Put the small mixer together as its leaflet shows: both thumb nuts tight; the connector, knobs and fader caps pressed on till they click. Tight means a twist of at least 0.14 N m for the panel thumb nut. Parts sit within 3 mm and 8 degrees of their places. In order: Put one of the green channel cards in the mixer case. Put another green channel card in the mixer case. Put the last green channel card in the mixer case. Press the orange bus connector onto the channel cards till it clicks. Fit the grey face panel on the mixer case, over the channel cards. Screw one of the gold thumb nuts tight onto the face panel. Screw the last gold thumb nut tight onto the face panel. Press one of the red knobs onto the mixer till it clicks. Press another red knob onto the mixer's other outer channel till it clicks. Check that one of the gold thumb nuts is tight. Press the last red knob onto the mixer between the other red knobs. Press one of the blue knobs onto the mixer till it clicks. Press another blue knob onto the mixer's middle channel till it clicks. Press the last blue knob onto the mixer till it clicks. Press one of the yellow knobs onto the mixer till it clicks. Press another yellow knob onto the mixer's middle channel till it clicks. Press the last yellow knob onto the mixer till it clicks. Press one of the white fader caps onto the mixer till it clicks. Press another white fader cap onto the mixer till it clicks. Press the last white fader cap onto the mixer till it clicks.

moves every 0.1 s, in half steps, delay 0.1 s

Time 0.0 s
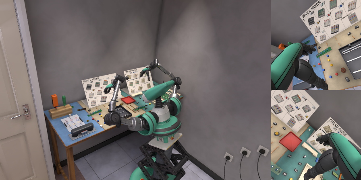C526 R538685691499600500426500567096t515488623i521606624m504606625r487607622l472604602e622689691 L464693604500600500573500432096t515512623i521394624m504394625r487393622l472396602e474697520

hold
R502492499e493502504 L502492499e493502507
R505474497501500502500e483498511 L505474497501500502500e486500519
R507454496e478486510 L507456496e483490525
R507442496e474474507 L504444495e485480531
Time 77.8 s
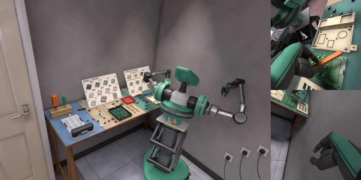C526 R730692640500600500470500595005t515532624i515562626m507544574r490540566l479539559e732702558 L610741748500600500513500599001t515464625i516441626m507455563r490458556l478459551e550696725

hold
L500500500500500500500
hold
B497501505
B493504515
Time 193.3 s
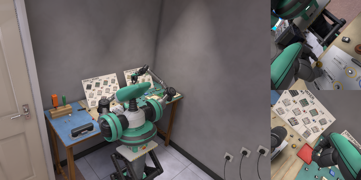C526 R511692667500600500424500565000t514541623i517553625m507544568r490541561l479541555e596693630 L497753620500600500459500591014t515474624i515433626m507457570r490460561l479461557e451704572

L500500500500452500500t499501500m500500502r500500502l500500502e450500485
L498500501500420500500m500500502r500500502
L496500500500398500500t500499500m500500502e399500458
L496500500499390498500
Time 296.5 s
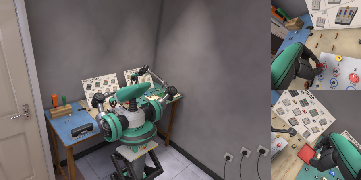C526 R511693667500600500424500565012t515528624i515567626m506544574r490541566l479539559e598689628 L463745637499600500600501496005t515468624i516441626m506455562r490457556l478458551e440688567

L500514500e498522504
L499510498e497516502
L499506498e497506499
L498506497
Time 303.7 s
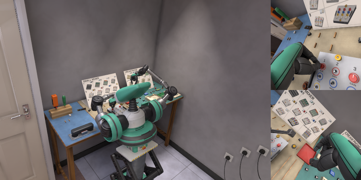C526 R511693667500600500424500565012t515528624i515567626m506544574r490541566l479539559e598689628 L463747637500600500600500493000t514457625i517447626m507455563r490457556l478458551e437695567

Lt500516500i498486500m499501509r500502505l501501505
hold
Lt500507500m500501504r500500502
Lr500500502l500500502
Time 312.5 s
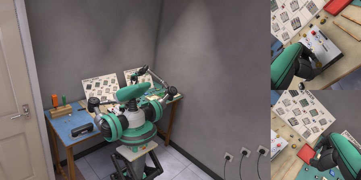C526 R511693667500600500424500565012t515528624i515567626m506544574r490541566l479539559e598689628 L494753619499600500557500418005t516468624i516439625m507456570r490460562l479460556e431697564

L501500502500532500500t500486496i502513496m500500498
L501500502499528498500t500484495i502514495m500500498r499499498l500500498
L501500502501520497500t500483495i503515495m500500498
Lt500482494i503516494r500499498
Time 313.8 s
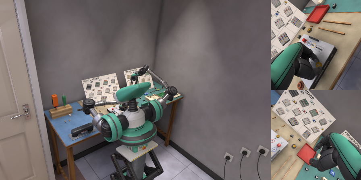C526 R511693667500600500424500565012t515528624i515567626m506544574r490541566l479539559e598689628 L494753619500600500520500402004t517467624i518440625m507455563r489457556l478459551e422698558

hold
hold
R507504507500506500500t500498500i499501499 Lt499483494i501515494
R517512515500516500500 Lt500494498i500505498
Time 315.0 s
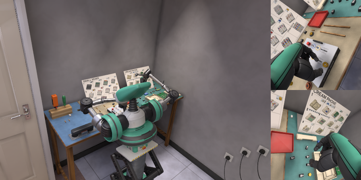C526 R537712693499600499499501600015t515526624i515568626m506544575r490541566l479539559e603698625 L489741617500600500515500401013t517473624i517434625m507456566r490458558l478460553e416692551

R585562583499580498500 L397440448499490498500m499500506r501503504e434478409
R585564583499580498500 L392446444497490499500i499500500m500500502r501503504l501500502
R581568581501578497500 L389448443498490501500m500500502r500501505
R575574575502572499500 L389450443498490501500m500501503l500500502
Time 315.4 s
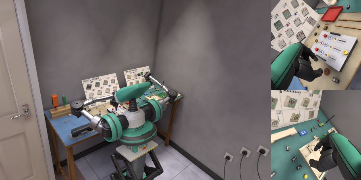C526 R552723708499600499546501589015t515526624i515568626m506544575r490541566l479539559e601698627 L471731607500600500521500402013t516473624i515433625m506456571r490461563l479460556e406689537

R555576555502552499500e471492518 L386450442498488501500l500500502
R533574533502532499500e480496510 L386452442498488501500m500500502
R516558514502514499500 L388450441498488501500
R505540504 L388450441498490501500l501500501
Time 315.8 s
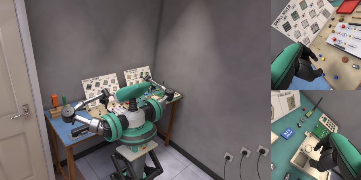C526 R562738718500600500572500569015t515526624i515568626m506544575r490541566l479539559e596696631 L448721596500600501529501404013t516473624i515433625m506457574r490460566l478460559e397690514

R500518500 L388448441498490501500e497506397
R500506500500500500500 L388450441500488500500e505506401
L389450443500488500500e507508412
L389452443498490501500e513510425
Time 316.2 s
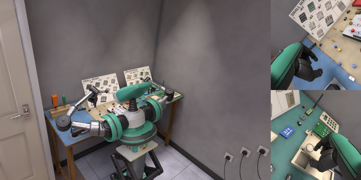C526 R562741718500600500573500569015t515526624i515568626m506544575r490541566l479539559e596697631 L426711585500600501536501407013t516473624i515433625m506456574r490460566l479460559e396692493

L389452443497490499500l500501500e514508436
L389450443498488501500
L392450444500488500500
L395454444500490500500
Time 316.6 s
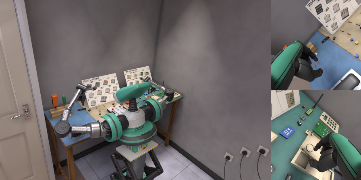C526 R562741718500600500573500569015t515526624i515568626m506544575r490541566l479539559e596697631 L404701573500600500543500410013t516473624i515433625m506456574r490460566l479461559e399694479

L406460451498492501500
L423466462498492501500
L448476474498494501500
L469484485
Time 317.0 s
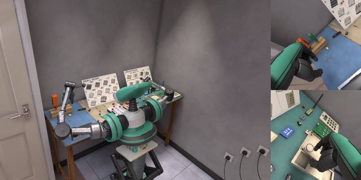C526 R562741718500600500573500569015t515526624i515568626m506544575r490541566l479539559e595697631 L386693564501600500548500412013t516473624i515433625m506456574r490460566l479461559e401694474

L487492492501498502500
L495496496
hold
L500500500
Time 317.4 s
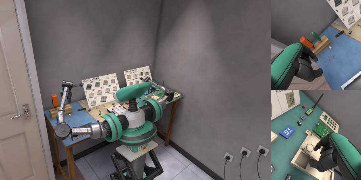C526 R562741718500600500573500569015t515526624i515568626m506544575r490541566l479539559e595697631 L383692563500600500549500413013t516473624i515433625m506456574r490460566l479461559e401694474

hold
B500498501
B500493502
B500485504
B500477507
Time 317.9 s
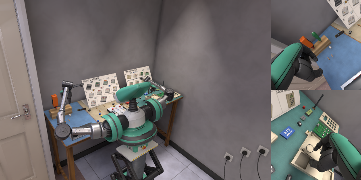C526 R562741719500600500572500569015t515526624i515568626m506544575r490541566l479539559e596697632 L384692563500600501549500413013t516473624i515433625m506456574r490460566l479461559e402694474

L506498506498500501500 B500468510
R504504502 L505498504 B500461512
B500454513
B501449515
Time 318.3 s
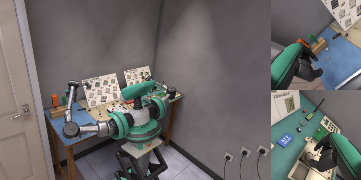C526 R567741729500600500570500571015t515526624i515568626m506544575r490541566l479539559e602697641 L393692568500600500552500414013t516473624i515433625m506456574r490460566l479461559e412694479

B501443517
B501439518
B501436519
B501434520
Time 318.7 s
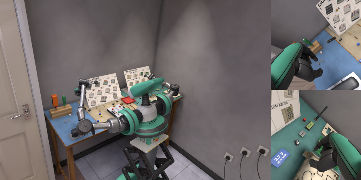C526 R575741746500600500567500574015t515526624i515568626m506544575r490541566l479539559e614697659 L409692577500600500556500417013t516473624i515433625m506456574r490460566l479461559e431694489

B501433520
B501434520
B501436519
B500438519
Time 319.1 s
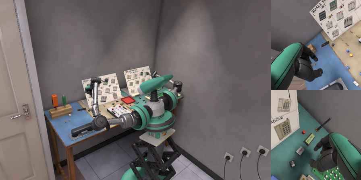C526 R583741766500600500563500578015t515526624i515568626m506544575r490541566l479539559e626697682 L427692588500600500560500420013t516473624i515433625m506456574r490460566l479461559e453694501

B500441517
B501446516
B501452514
B500459512
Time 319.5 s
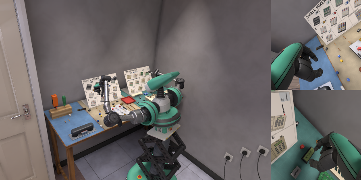C526 R589741784500600500559500581015t515526624i515568626m506544575r490541566l479539559e636697702 L442691599499600500564500423013t516473624i515433625m506456574r490460566l479461559e472694513

B500466510
B500474508
B500482506
B500490503
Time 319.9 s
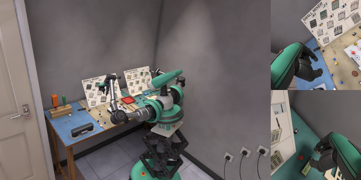C526 R592742794500600500557500582015t515526624i515568626m506544575r490541566l479539559e642697715 L449692605500600500566500425013t516473624i515433625m506456574r490460566l479461559e484694521

hold
hold
hold
hold
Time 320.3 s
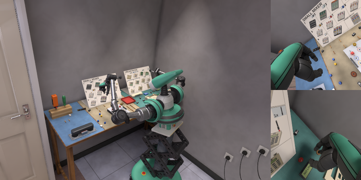C526 R592741795500600500556500583015t515526624i515568626m506544575r490541566l479539559e643697717 L450692606500600500566500425013t516473624i515433625m506456574r490460566l479461559e486694523

hold
hold
hold
R499500498
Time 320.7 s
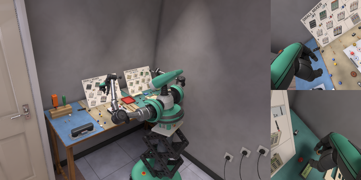C526 R592741795500600500556500583015t515526624i515568626m506544575r490541566l479539559e643697717 L450692606500600500566500425013t516473624i515433625m506456574r490460566l479461559e486694523

R501508497
R503520493
R504536488500502500500
R504546483
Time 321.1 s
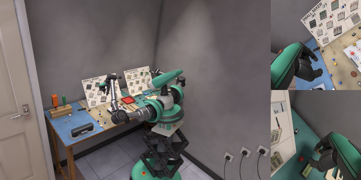C526 R592744794500600500556500583015t515526624i515568626m506544575r490541566l479539559e643697717 L450692606500600500566500425013t516473624i515433625m506456574r490460566l479461559e486694523

R503542486
R501530490
R501514494
R501504497500502500500
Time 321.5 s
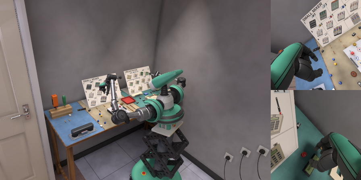C526 R592752792500600500557500582015t515526624i515568626m506544575r490541566l479539559e645700717 L450692606500600500566500425013t516473624i515433625m506456574r490460566l479461559e486694523

hold
hold
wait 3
R501498502
hold
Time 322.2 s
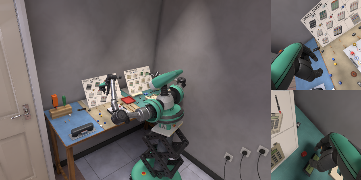C526 R593752792500600500558500582015t515526624i515568626m506544575r490541566l479539559e645700717 L450692606500600500566500425013t516473624i515433625m506456574r490460566l479461559e486694523

hold
R502500499
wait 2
R497502502498502501500
R492506505498504501500
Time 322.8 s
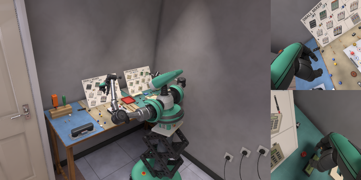C526 R593752792500600500558500582015t515526624i515568626m506544575r490541566l479539559e645700717 L450692606500600500566500425013t516473624i515433625m506456574r490460566l479461559e486694523

R482512509500508500500
R479520511500510500500
R482528509500508500500
R492534505
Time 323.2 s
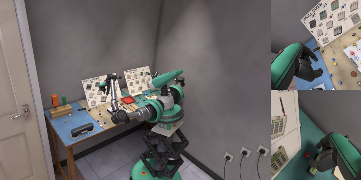C526 R590754793500600500562500579015t515526624i515568626m506544575r490541566l479539559e641698718 L450692606500600500566500425013t516473624i515433625m506456574r490460566l479461559e486694523

R497528502501502502500
R500516500
R500506500
hold
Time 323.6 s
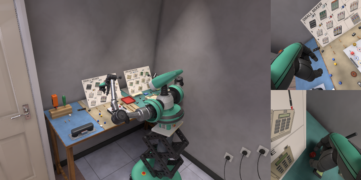C526 R589759794499600500563500577015t515526624i515568626m506544575r490541566l479539559e638699719 L450692606500600500566500425013t516473624i515433625m506456574r490460566l479461559e486694523

hold
hold
Rt500505500i500495500
hold
Rt500505500i500494500
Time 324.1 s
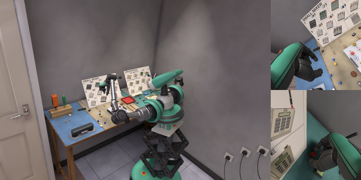C526 R589760794499600500563500577011t515528624i515566626m506544575r490541566l479539559e638699719 L450692606500600500566500425013t516473624i515433625m506456574r490460566l479461559e486694523

Rt500504500i500494500
Rt500504500i500494500
Rt500499500i500497500
Rt501504499i501495498m500500499l500500499
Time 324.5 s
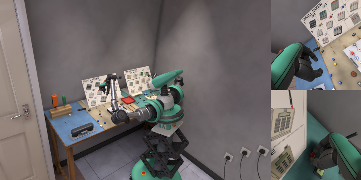C526 R589760794499600500563500577006t515532625i515561626m506544575r490541566l479539559e638699719 L450692606500600500566500425013t516473624i515433625m506456574r490460566l479461559e486694523

Rt501509497i501491496m500500497r500500497l500500497
R500494500i501492497
R500482500t501510497m500500497r500500497l501500497
R499458498i501492498m500500497r500500497l501501498
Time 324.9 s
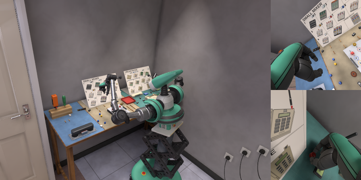C526 R589759794499600500563500577004t515532624i516559625m506544572r490540563l479539557e638699719 L450692606500600500566500425013t516473624i515433625m506456574r490460566l479461559e486694523

R497432495500498500500m500500497l501501498
R483416478500484500500m500500497r500500497l500500498e517486494
R462418448500462500500e530492488
R439438420502442499500t500508498m500500497r499500497l500500498e540502484
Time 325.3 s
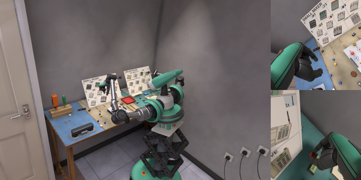C526 R586746791499600500558500582004t515533624i516560626m506544568r491540560l479540554e640697718 L450692606500600500566500425013t516473624i515433625m506456574r490460566l479461559e486694523

R424468401502430499500
R413490392502424499500m500500497r500501498l500501498
R412500390500420500500
R412500390500420500500m500500497r500501499l500501499
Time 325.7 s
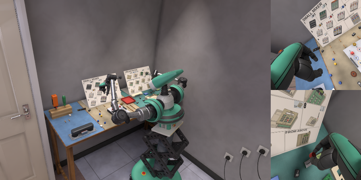C526 R571740772500600501512499599004t515532624i516559626m507544565r490541557l479541552e648699715 L450692606500600500566500425013t516473624i515433625m506456574r490460566l479461559e486694522

R414500389498420501500
R413500387500420500500
R411500388500418500500t501508498m500501499r499502499
R411500388498418501500
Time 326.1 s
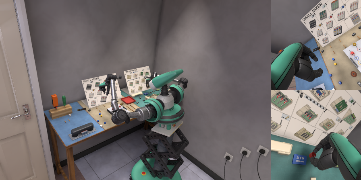C526 R554740750500600501458499591004t515532624i516559626m507544563r490541556l478541551e650700714 L450692606500600500566500425013t516473624i515433625m506456574r490460566l479461559e486694522

R411500388498420501500
R411500388498420501500
R411500388499420503500
R411500388499420503500
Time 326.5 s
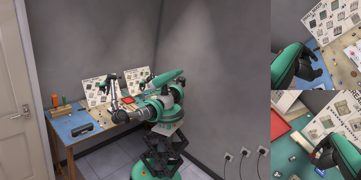C526 R536740728501600501416500555005t515532624i516559626m507545562r489543556l478542551e644698717 L450692606500600500566500425013t516473624i515433625m506456574r490460566l479461559e486694522

R411500388498420501500
R411500388498420501500
R411500388499420503500
R412500390499420503500
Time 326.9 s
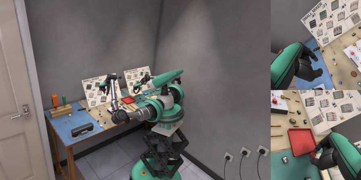C526 R519740705501600500400501502005t515532624i516559626m507545562r489543556l478542551e629694721 L450692606500600500566500425013t516473624i515433625m506456574r490460566l479461559e486694522

R412500390498420501500
R409500390498422501500e370446484
R409502390499422503500e363458472
R410498394502422503500e362490463
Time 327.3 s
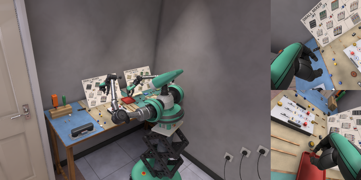C526 R502740683501600500414501449005t515532624i516559626m507545562r489543556l478542551e605691722 L450692606500600500566500425013t516473624i515433625m506456574r490460566l479461559e486694522

R411502388500420500500e353534453
R410500391499422503500e351534432
R413502392499422503500e352534408
R420504399501428502500e366530389
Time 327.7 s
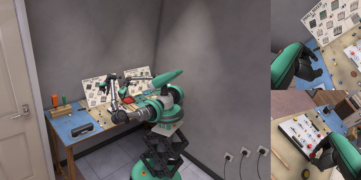C526 R484740662500600500454500411005t515532624i516559626m507545562r489543556l478542551e576692711 L450692606500600500566500425013t516473624i515433625m506456574r490460566l479461559e486695523

R432512410501438502500e384524380
R451520436501456502500
R474524467501476502500
R491520489
